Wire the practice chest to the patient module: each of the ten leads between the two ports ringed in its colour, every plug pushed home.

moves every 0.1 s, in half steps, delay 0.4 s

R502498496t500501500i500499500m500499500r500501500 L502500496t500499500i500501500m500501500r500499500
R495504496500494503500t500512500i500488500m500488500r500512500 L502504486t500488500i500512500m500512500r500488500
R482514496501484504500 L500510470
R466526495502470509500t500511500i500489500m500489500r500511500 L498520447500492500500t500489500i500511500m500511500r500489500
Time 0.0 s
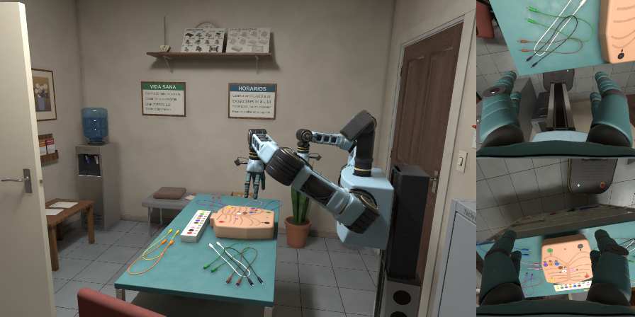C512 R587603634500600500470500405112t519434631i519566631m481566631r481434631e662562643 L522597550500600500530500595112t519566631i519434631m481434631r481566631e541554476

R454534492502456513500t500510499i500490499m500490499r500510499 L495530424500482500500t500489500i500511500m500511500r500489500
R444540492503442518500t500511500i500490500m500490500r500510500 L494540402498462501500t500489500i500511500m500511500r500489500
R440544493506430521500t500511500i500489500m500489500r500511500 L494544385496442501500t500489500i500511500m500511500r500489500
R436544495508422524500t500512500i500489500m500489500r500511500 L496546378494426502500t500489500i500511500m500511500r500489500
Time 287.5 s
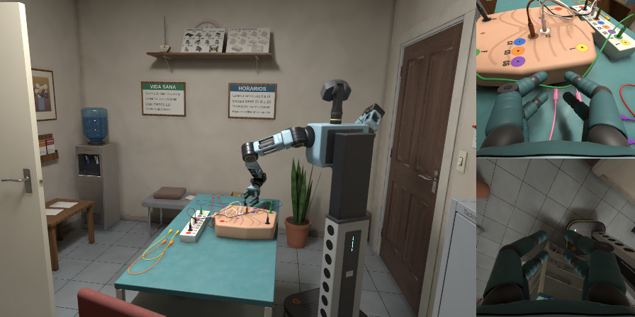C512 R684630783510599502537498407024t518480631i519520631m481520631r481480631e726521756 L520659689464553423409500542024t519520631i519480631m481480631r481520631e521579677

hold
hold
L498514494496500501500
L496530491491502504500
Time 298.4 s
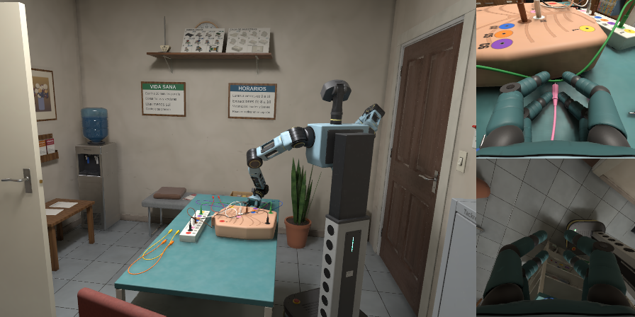C512 R684630783510599502537498407024t518480631i519520631m481520631r481480631e726522755 L520671686456543421413500549017t519517631i519484631m481488631r481511631e528589684

L488370464519500478500
L486360458524500475500
L485358454525500474500
L485358454527500472500
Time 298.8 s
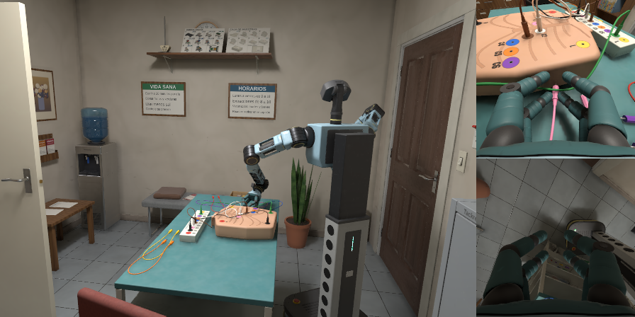C512 R684630783510599502537498407024t518480631i519520631m481520631r481480631e726522755 L520664686456545422413501549017t519517631i519484631m481488631r481510630e522582678

L487364455526502471500
L489406468517502480500
L495452484
L499488496500500497500
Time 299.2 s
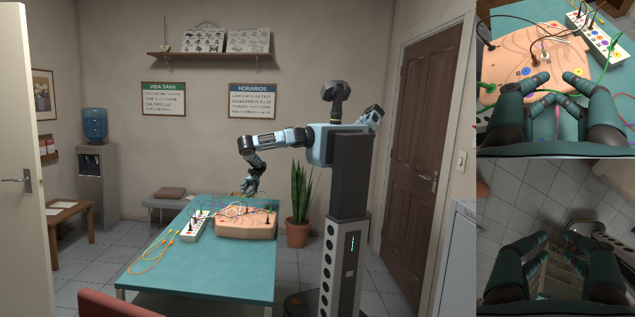C512 R684630783510599502537498407024t518480631i519520631m481520631r481480631e726522755 L517638679464563431414506551017t519517631i519484631m481494629r481505628e515564655

L500498500
hold
hold
hold
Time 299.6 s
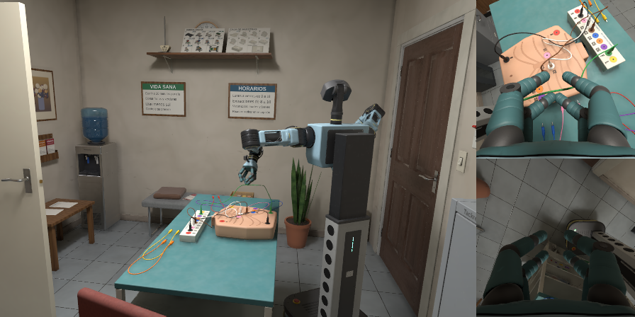C512 R684630783510599502537498407024t518480631i519520631m481520631r481480631e726522756 L516621674473576441416511553017t519517631i519484631m481494629r481505628e519555635

hold
hold
Lt500499500m500505497r500495497
Lt500503500i500497500m500486502r500515503
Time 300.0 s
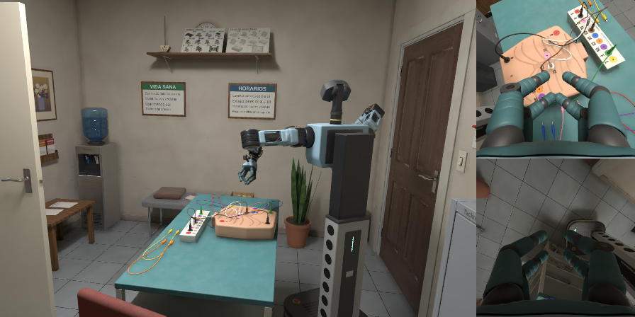C512 R684630783510599502537498407024t518480631i519520631m481520631r481480631e726522755 L515621674473576440416512553017t519517631i519484631m481494629r481505628e519555635

hold
Li500497500
Lt500501500m500494501
L499498508
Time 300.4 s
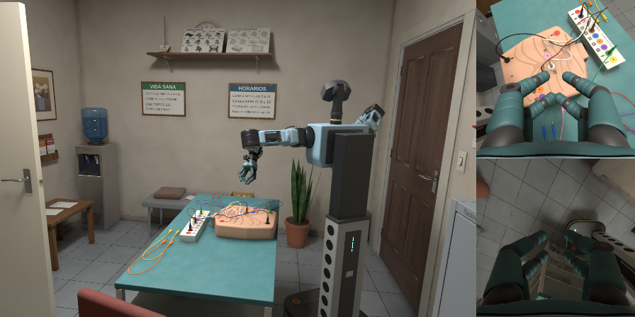C512 R684630783510599502537498407024t518480631i519520631m481520631r481480631e726522756 L516620674473576440416512553017t519517631i519484631m481494629r481505628e519555635

L495500526498498501500r500501500
L489506548496496505500
Re498502501 L484514569493494508500e474512592
L480538580490492513500e475510621
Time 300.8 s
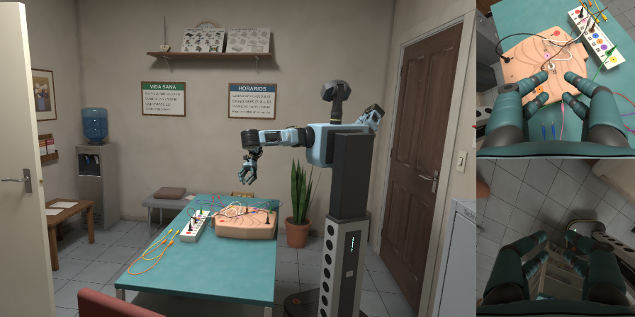C512 R684630783510599502537498407024t518480631i519520631m481520631r481480631e726522755 L515620674473576440416512553023t519520631i519481631m481481631r481519631e519555635

L477564582484490519500e482508646
L481596572481488522500e496522655
L489618556481488522500
L494624539486490521500
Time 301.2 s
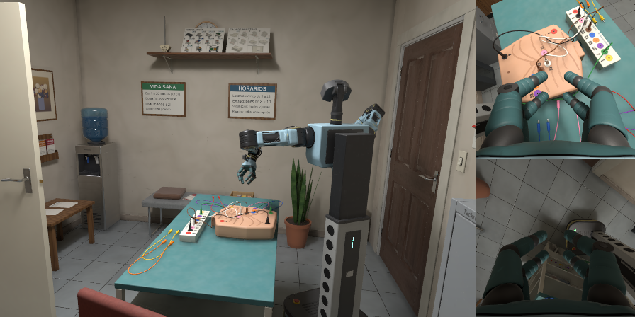C512 R684630783510599502537498407024t518480631i519520631m481520631r481480631e726522756 L514622681473574438414512551023t519520631i519481631m481480631r481520631e516557644

L499618526489492518500
L500604513492494513500
L500588503494496509500
L499570496
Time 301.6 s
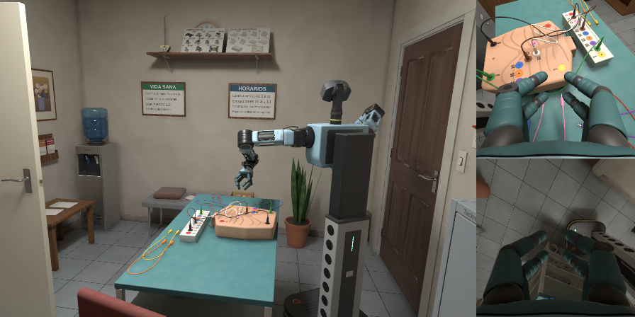C512 R684630783510599502537498407024t518480631i519520631m481520631r481480631e726522755 L510634693471564429410508544023t519520631i519481631m481480631r481520631e515561670

L498552491500500503500
L498532491
L499516496503500500500
L500504497
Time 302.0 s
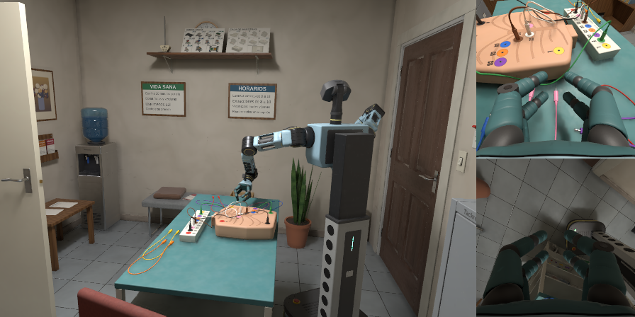C512 R684630783510599502537498407024t518480631i519520631m481520631r481480631e726522755 L509655698468553422407501538023t519520631i519481631m481480631r481520631e521572686

hold
hold
L500514493494500502500
L496530488489500506500
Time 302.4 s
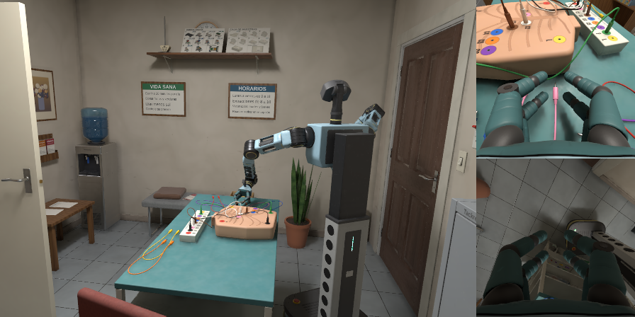C512 R684630783510599502537498407024t518480631i519520631m481520631r481480631e726522755 L508662697468552421407500538023t519520631i519481631m481480631r481520631e524577688

L496542488486500505500
L497542490486500505500
L500534493489500506500
L501524494492500503500
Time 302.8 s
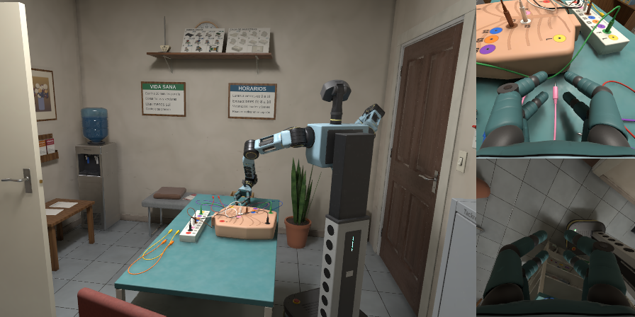C512 R684630783510599502537498407024t518480631i519520631m481520631r481480631e726522755 L508663697468552421407500538023t519520631i519481631m481480631r481520631e524577689

L502514496
hold
L500502497500502500500
L500502497
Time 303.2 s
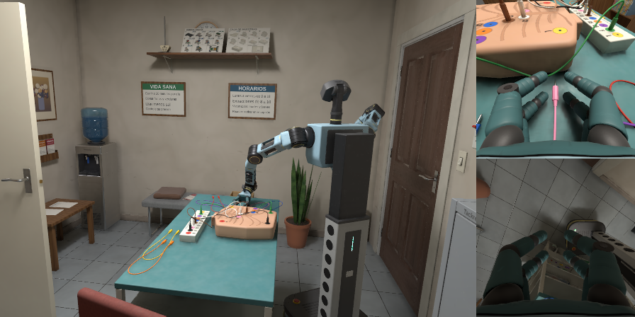C512 R684630783510599502537498407024t518480631i519520631m481520631r481480631e726522755 L508670695467544417407500537023t519520631i519481631m481480631r481520631e531586693

hold
Lt500495500i500505500m500504500r500495500
hold
L500500497m500505500
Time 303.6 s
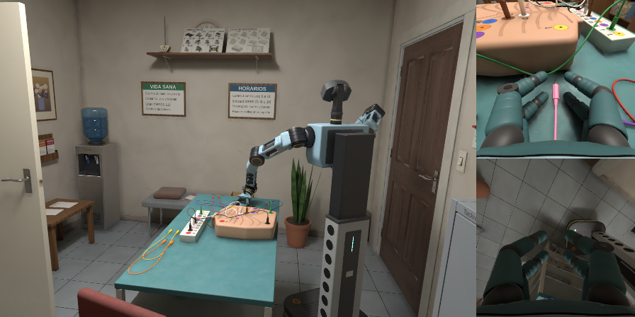C512 R684630783510600502537498407024t518480631i519520631m481520631r481480631e726522755 L508671695466542416407500537023t519520631i519481631m481481631r481520631e533588695

Lt500495500i500505500m500505500r500495500
Lt500495500i500505500m500505500r500494500
Lt500495500m500505500
L500500497t500495500i500505500m500505500r500494500
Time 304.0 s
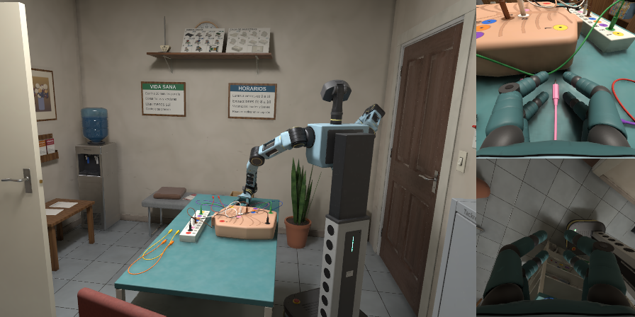C512 R684630783510600502537498407024t518480631i519520631m481520631r481480631e726522755 L508671695466542416407500538020t519518631i519482631m481481631r481520631e533588695

Lt500495500i500505500m500505500r500494499
Lt500495500m500505500r500493499
Lt500496500i500505500m500500499r500498499
Lt500506500i500494500m500505498r500496499
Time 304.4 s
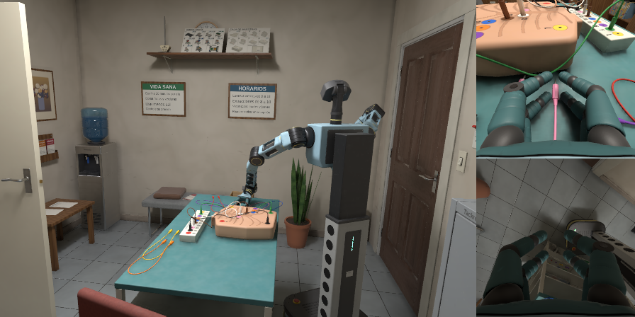C512 R684630783510599502537498407024t518480631i519520631m481520631r481480631e726522755 L508671695466542416407500538007t519511631i519488631m481487631r481515632e533587695

Lt500511500i500491500m500513494r500484493
Lt500510500m500514494r500484493
Lm500512494
hold
